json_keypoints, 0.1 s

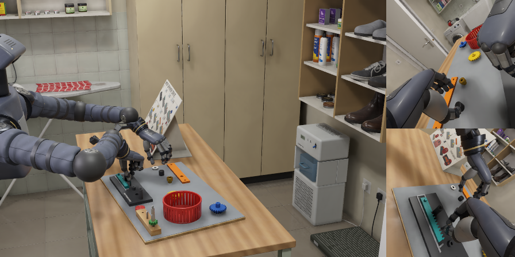R 478 -1 60, 2 5 -100, 65 76 5, 0, tips 15 39 124, 16 55 126, 6 45 65, -10 42 58, -21 41 53. L 597 92 77, 19 -18 -96, -68 68 -26, 45, tips 15 -17 124, 21 -77 126, 4 -77 125, -12 -78 122, -27 -80 109. Base. Camera 399 -1708 828, 18 93 -32, 98 -19 -1
{"right": {"points": [476.7, -7.1, 180.2, 472.0, -8.1, 59.9, 484.9, 7.1, 60.9], "thumb": [14.7, 38.5, 124.3], "index": [16.1, 55.0, 125.6], "middle": [6.5, 44.8, 64.7], "ring": [-9.8, 41.7, 58.1], "little": [-21.3, 41.5, 52.5]}, "left": {"points": [574.1, 114.2, 192.9, 574.6, 114.3, 68.6, 619.0, 70.2, 85.7], "thumb": [15.1, -16.8, 124.2], "index": [20.9, -76.9, 125.5], "middle": [4.2, -76.6, 125.4], "ring": [-12.4, -77.7, 121.7], "little": [-27.3, -79.6, 109.3]}, "base": [0.0, 0.0, 0.000]}

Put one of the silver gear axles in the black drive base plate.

{"right": {"points": [476.1, -7.0, 179.1, 471.3, -8.2, 58.8, 484.4, 7.3, 59.8], "thumb": [16.0, 45.6, 122.3], "index": [17.2, 48.1, 123.3], "middle": [6.5, 44.8, 64.5], "ring": [-10.0, 41.1, 58.2], "little": [-20.3, 40.6, 53.2]}, "left": {"points": [574.1, 114.0, 192.9, 574.6, 114.3, 68.6, 619.1, 70.0, 85.7], "thumb": [15.3, -16.0, 124.3], "index": [20.9, -77.1, 125.5], "middle": [4.1, -77.2, 125.4]}, "base": [-0.2, 0.0, -0.001]}
